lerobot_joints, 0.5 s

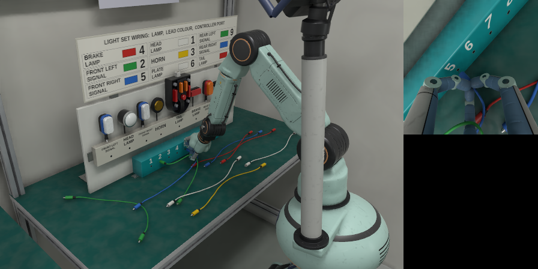R joints 3 34 120 -153 26 -38, 542 -84 36, 61 -24 -75, -79 -18 -59, 2, tips 0 -8 129, 9 3 133, -9 3 133. Torso joints 254. Base. Camera -292 937 774, 54 -71 -44, -79 -62 2
{"j1.pos": 3.2, "j2.pos": 34.2, "j3.pos": 120.2, "j4.pos": -152.8, "j5.pos": 25.6, "j6.pos": -37.9, "grip.pos": 1, "thumb_x.pos": 0.0, "thumb_y.pos": -8.1, "thumb_z.pos": 129.5, "index_x.pos": 8.6, "index_y.pos": 2.5, "index_z.pos": 133.5, "middle_x.pos": -9.2, "middle_y.pos": 2.8, "middle_z.pos": 133.4, "t1.pos": 254.1, "forward.pos": 0.0, "left.pos": 0.0, "turn_left.pos": 0.0}

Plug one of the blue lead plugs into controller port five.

{"j1.pos": 3.3, "j2.pos": 35.2, "j3.pos": 117.5, "j4.pos": -151.3, "j5.pos": 23.9, "j6.pos": -39.7, "grip.pos": 0, "thumb_x.pos": 0.0, "thumb_y.pos": -5.9, "thumb_z.pos": 128.3, "index_x.pos": -2.6, "index_y.pos": -1.6, "index_z.pos": 125.4, "middle_x.pos": 2.2, "middle_y.pos": -1.2, "middle_z.pos": 125.2, "t1.pos": 254.1, "forward.pos": 0.0, "left.pos": 0.0, "turn_left.pos": 0.0}
